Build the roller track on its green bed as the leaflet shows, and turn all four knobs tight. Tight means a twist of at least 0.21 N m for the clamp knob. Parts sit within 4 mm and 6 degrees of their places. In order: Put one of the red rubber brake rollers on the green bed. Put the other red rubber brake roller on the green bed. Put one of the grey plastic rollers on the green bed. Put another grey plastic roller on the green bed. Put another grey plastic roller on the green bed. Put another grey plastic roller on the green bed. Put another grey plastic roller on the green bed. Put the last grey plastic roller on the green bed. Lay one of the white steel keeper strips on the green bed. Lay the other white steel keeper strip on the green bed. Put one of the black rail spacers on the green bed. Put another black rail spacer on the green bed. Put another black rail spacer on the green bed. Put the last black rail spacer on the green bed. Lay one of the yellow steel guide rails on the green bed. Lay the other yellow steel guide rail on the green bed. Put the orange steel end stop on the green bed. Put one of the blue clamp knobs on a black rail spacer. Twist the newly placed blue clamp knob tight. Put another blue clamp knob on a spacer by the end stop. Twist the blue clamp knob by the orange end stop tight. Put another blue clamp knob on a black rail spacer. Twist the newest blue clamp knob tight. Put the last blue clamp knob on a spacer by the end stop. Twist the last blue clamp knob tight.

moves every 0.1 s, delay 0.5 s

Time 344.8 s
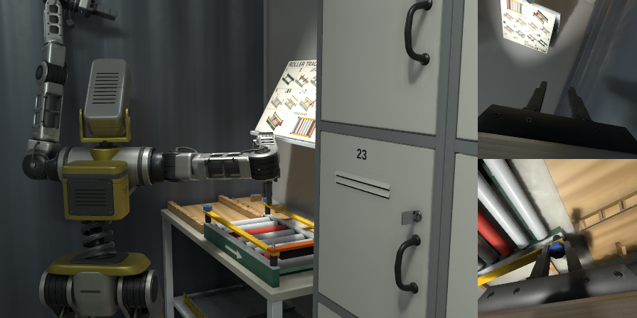C509 R524615703503600501487499599027e517568631 L391451733590528533462513592041e346503688

R500499500503555500500
R500499500503555500500
R500499500503555500500e499499499
R500499500502555500500
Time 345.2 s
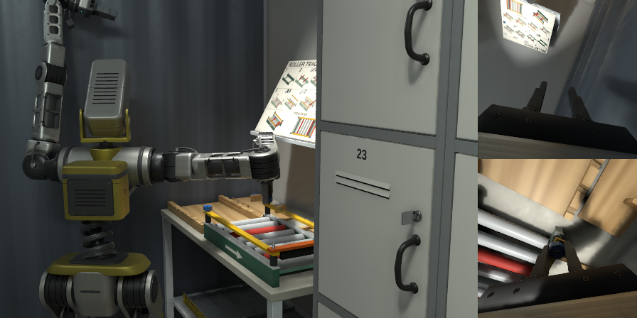C509 R524616703503600500561498579027e517568631 L391451733590528533462513592041e345503689

R500499500502555500500
R500499500502556500500e500500501
R500499500502556500500
R500499500502555501500
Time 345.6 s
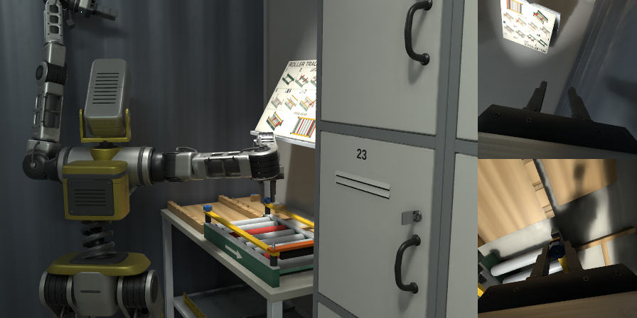C509 R524616703502600501600498508027e517567631 L391451733590528533462513592041e345503688

R500499500502555501500
R500499500502555501500e500500501
R500499500502555501500
R500499501502555501500
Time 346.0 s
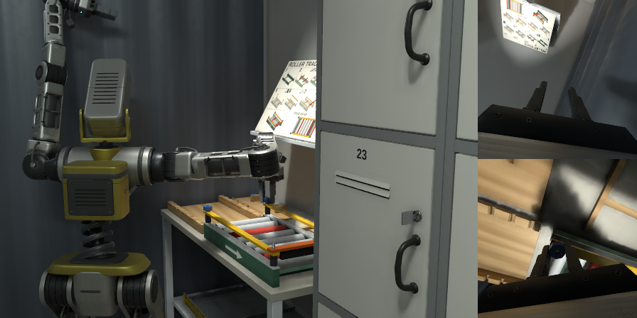C509 R524616703503600501573498431027e517567630 L391451733590528533462513592041e345503688

R500499501502555501500
R500499501503555500500e499499498
R500499501503555500500
R500499501503553500500
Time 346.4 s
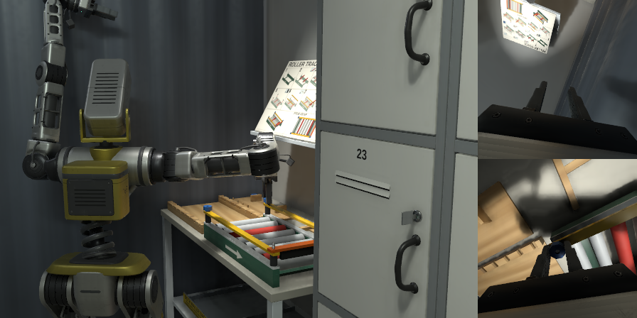C509 R524616703503600501509500400027e517566630 L391451733590528533462513592041e345503688

R500499501502539500500
R500499501502524500500
R500499501501511500500
hold
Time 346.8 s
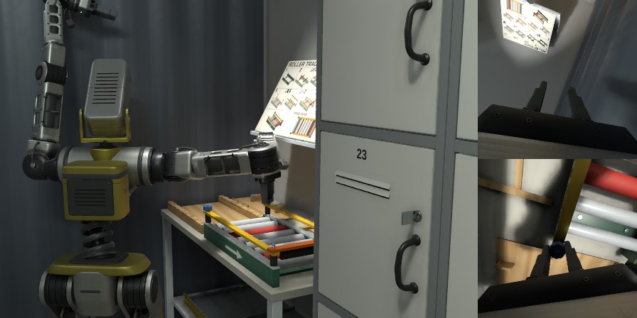C509 R524616703503600500425502434027e517565631 L391451733590528533462513592041e345503689

hold
R500499501501500499511
hold
hold
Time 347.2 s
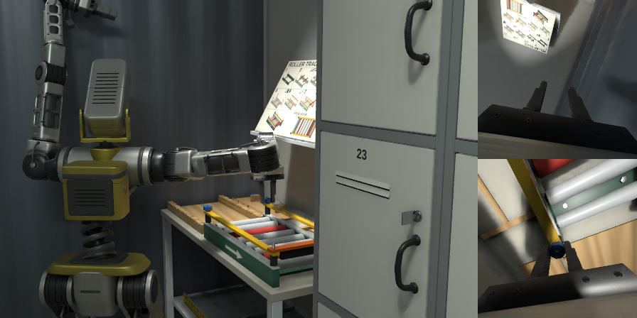C509 R524616703502600501402502479027e516564630 L391451733590528533462513592041e345503689

hold
R500501499499496500500
R500501499499479500500e501505500
R500500500499460500500
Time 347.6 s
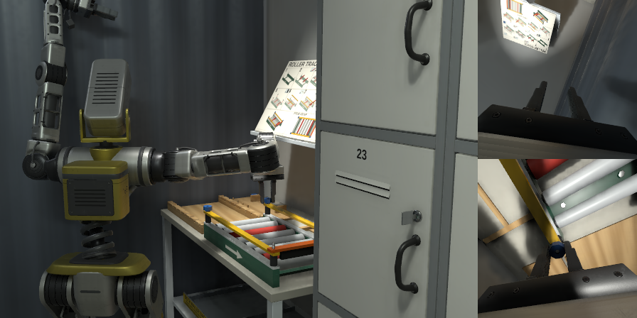C509 R524615703503600501402503481038e516564630 L391451733590528533462513592041e345503689

R500500500499451499500
R500500500498450499500
R500500500498450499500e501504501
R500500500499450499500
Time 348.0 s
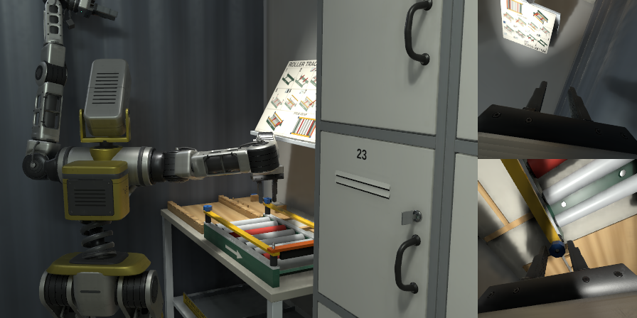C509 R524615703503600501403503474038e516564630 L391451733590528533462513592041e345503688

R500500500499450500500
R500500500498450500500
R500500500498450499500e501504501
R500500500499450499500
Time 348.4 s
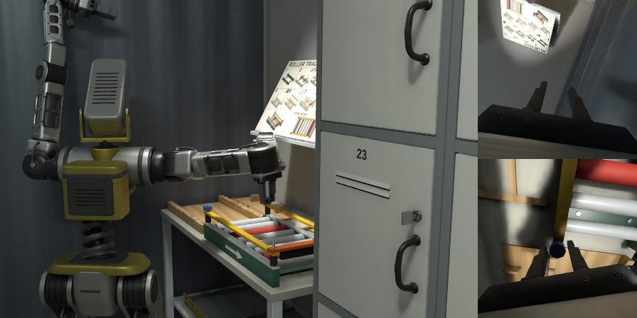C509 R524615703503600501437503422038e516565630 L391451733590528533462513592041e346503688

R500500500499450499500
R500500500499450499500
R500500500499450500500e500503499
R500500500498450500500
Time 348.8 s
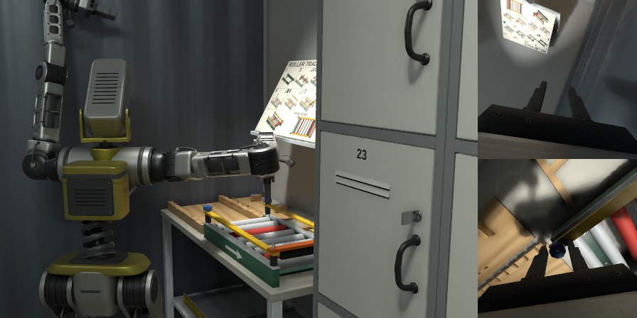C509 R524615703502600501508501400038e517565630 L391451733590528533462513592041e345503688

R500500500498450499500
R500500500499450499500e500503500
R500500500499450499500 Le502499499
R500500500499450499500
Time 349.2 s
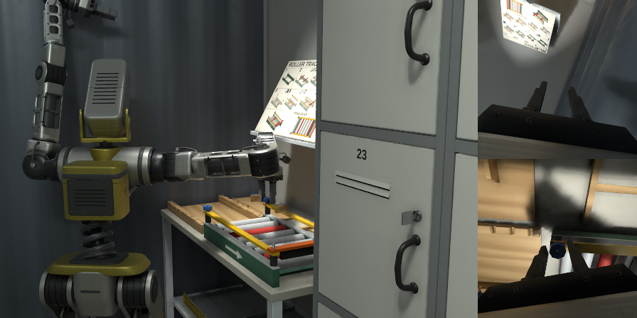C509 R524615703503600501574499433038e517566630 L391451733590528533462513592041e345503689

R500500500498450500500
R500500500498452500500e501504501
R500500500499464499500
R500500500500477499500
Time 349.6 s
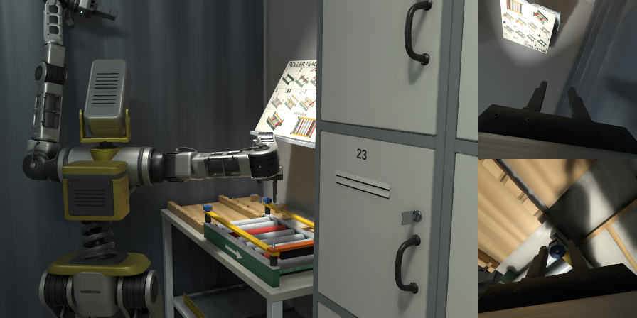C509 R524616703503600501600497503038e517567630 L391451733590528533462513592041e344503689

R500500500500489500500
hold
hold
R500500500500500500480
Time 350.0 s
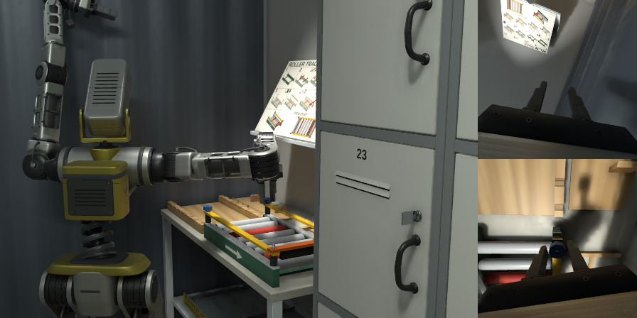C509 R524615703503600501567497575038e517569631 L391451733590528533462513592041e345503689

hold
hold
hold
R500500500500504500500
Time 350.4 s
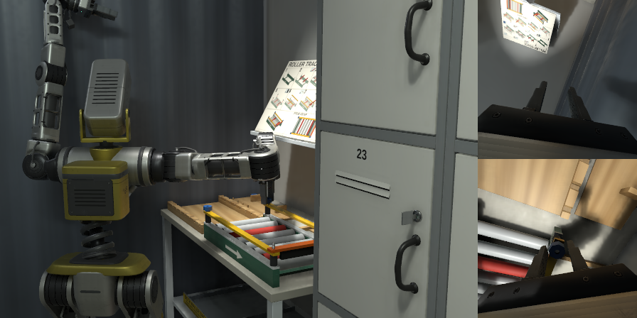C509 R524616703503600501555497583038e517568630 L391451733590528533462513592041e345503689

R500500500501521500500
R500500500501540500500
R500499500502549501500e500500500
R500499500502550501500
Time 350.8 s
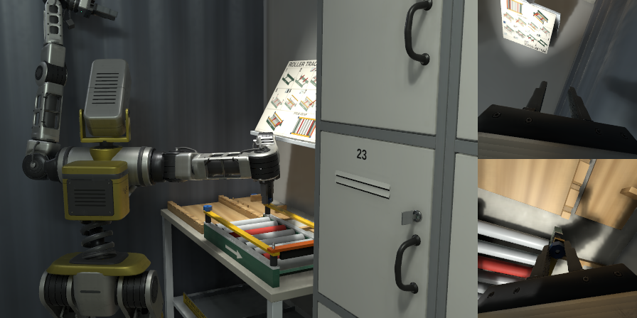C509 R524616703503600501555498584027e517568630 L391451733590528533462513592041e345503689

R500499500502550500500
R500499500502550500500e499499499
R500499500502551500500
R500499500502551500500
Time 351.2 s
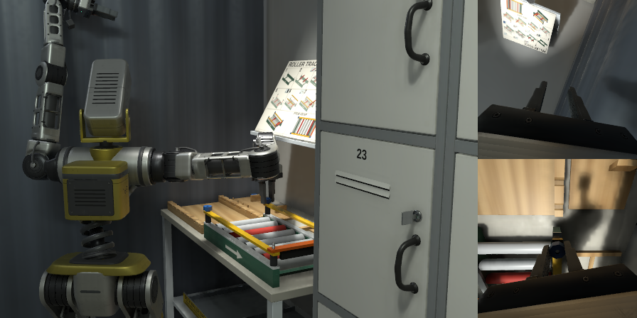C509 R524616703503600500588498547027e517568631 L391451733590528533462513592041e345503689

R500499500502550500500e499498498
R500499500502550500500
R500499500502550500500
R500499500502550500500e500500500
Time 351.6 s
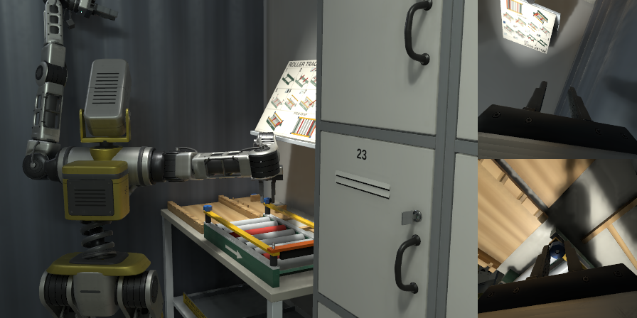C509 R524616703502600501596498473027e517567631 L391451733590528533462513592041e345503689

R500499500502551501500
R500499500502551501500
R500499500502550501500e500500500
R500499500502548501500
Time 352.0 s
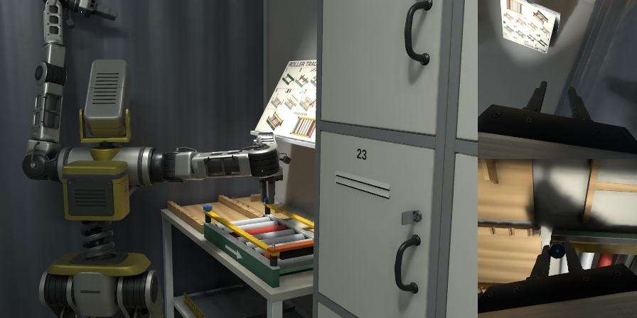C509 R524616703503600501559499419027e517566630 L391451733590528533462513592041e345503689

R500499501502537501500
R500499501502523500500
R500499501501512500500
hold
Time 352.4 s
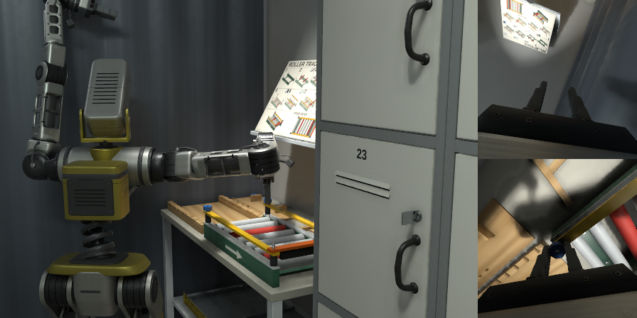C509 R524616703503600500478501403027e517566631 L391451733590528533462513592041e345503688

hold
R500499501501501500511
hold
hold
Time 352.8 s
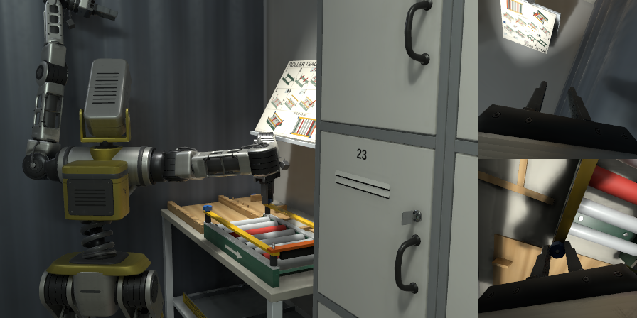C509 R524616703503600500444502417027e517565630 L391451733590528533462513592041e346503688

hold
R500499499
R499489499
R497476500500499499500
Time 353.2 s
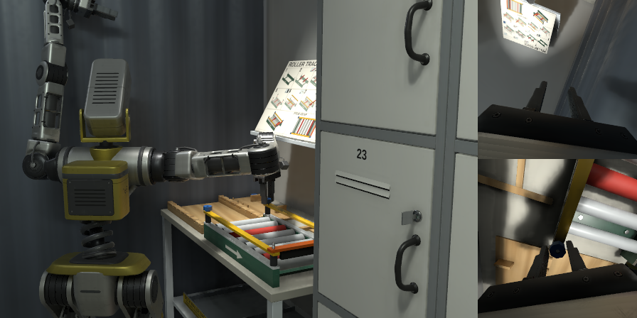C509 R524615703503600501442502418038e517565631 L391451733590528533462513592041e346503688

R490469502499495499500
R481468505498491498500
R474477510498487497500
R471488515497484496500
R474499522497482496500
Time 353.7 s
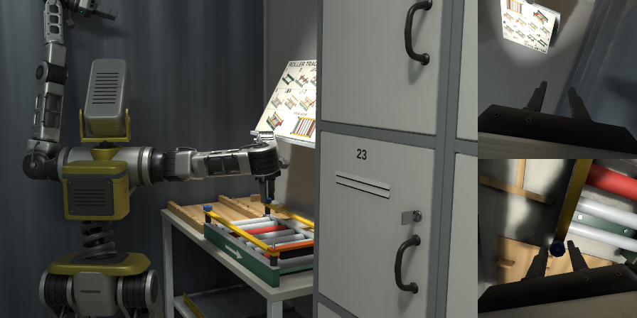C509 R524612703503600501442503419038e517565631 L391451733590528533462513592041e346503688

R480507529498482495500
R488513535499482495500
R494517540499482495500
R499520546499482495500
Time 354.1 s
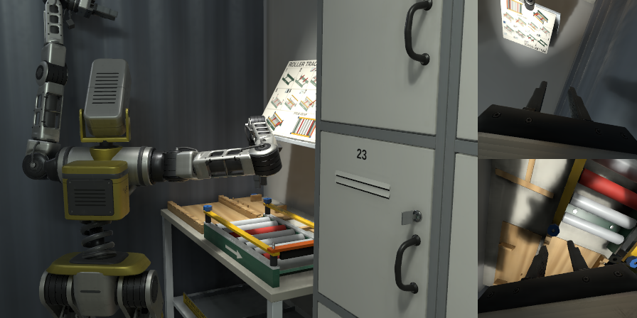C509 R517601705506600500453503412038e519566636 L391451733590528533462513592041e346503688

R502521549499482495500
R503520551500482495500
R504518553501482495500
R504516554501482495500
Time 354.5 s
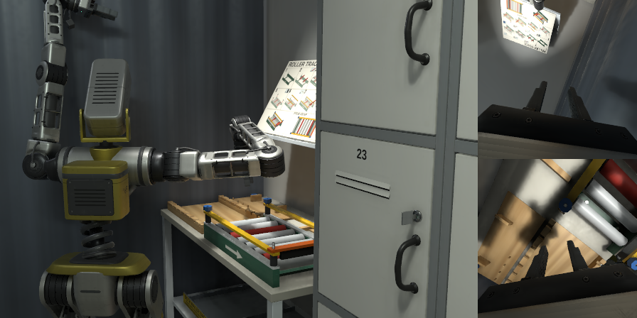C509 R508604719514599499482502402038e524572658 L391451733590528533462513592041e346503688

R504514555501482494500
R505512556502482494500
R505511556503482495500e484504534
R506511556503482495500e483501532
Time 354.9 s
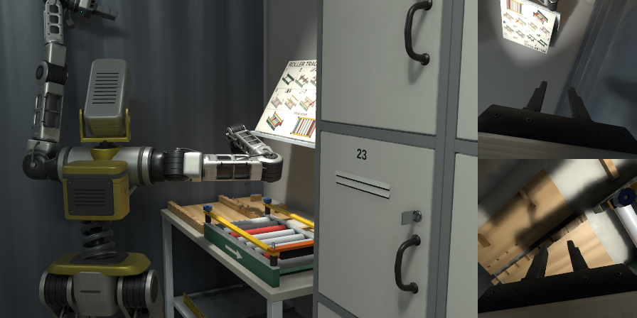C509 R508612741521598503509501400038e522581678 L391451733590528533462513592041e346503688

R507510556503482495500
R507510556504482495500
R508510556504482495500
R508510555504482495500
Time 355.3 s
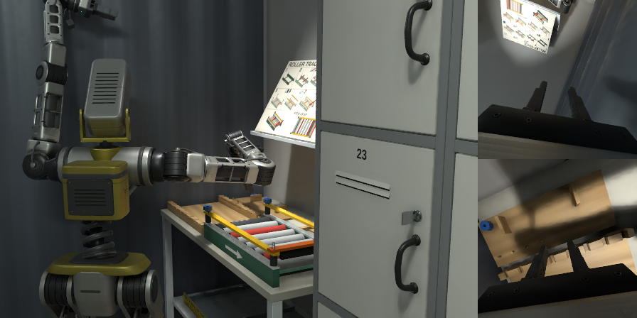C509 R510618762526596509533500406038e517585691 L391451733590528533462513592041e346503688

R507509553505483496500
R506507543504487497500
R506505530503491498500
R504503515503495498500
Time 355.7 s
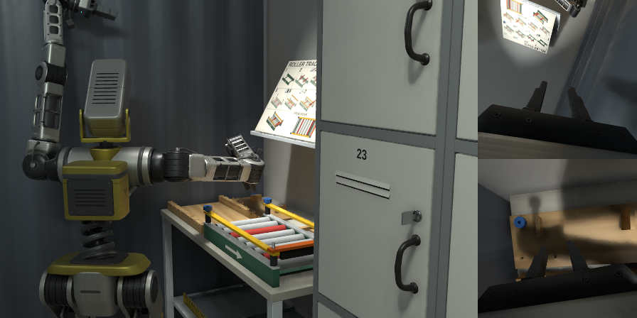C509 R513624790529593521560500420038e505586710 L391451733590528533462513592041e345503689

R503503505502498499500
R503503500
R501502500
R501501500
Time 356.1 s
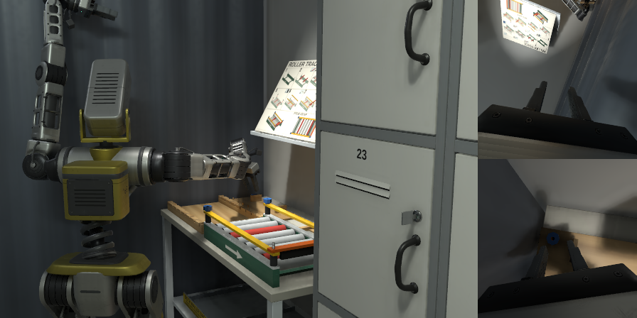C509 R515628808527591530575499434038e495584720 L391451733590528533462513592041e345503689

hold
hold
hold
hold
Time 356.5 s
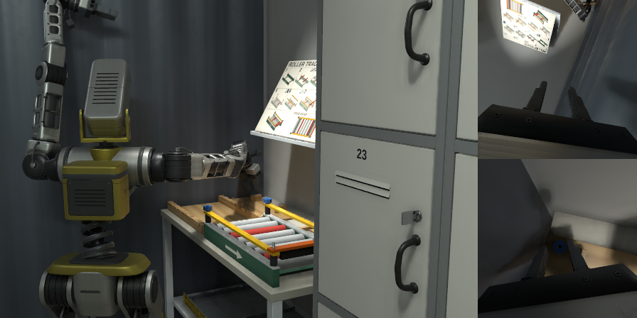C509 R516629812527590534578500438038e491584722 L391451733590528533462513592041e345503689

R501503500500501500500
R502507499
R502512499
R501514500
R500512501
R500508500
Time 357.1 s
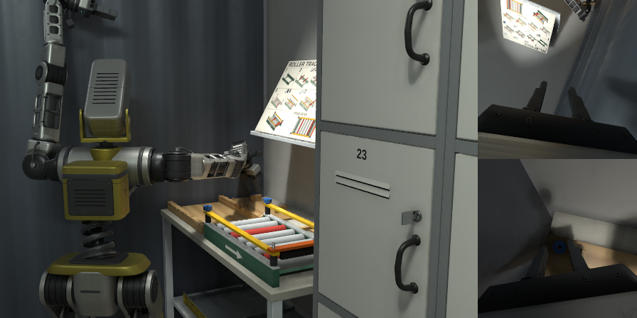C509 R516630812527590534578500438038e491585722 L391451733590528533462513592041e345503689

R500505500
hold
hold
hold
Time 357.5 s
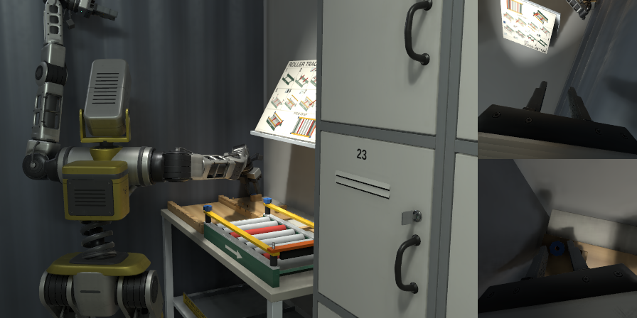C509 R516635812527590534578500437038e491587722 L391451733590528533462513592041e345503689

R500499500500500500462
hold
R500500500
hold
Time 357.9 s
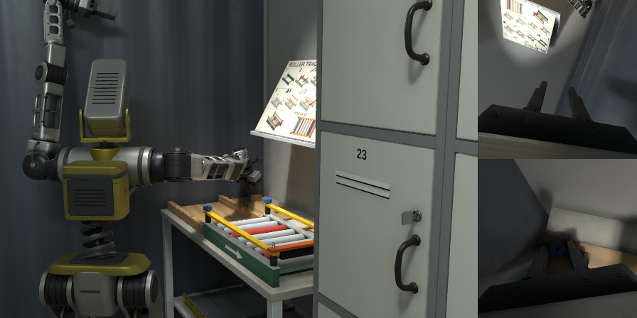C509 R516637812528590534578500437038e491587722 L391451733590528533462513592041e345503689

R499495498
R498485496500498500500
R496475490500496500500
R492467479500496501500
R489467466500496501500
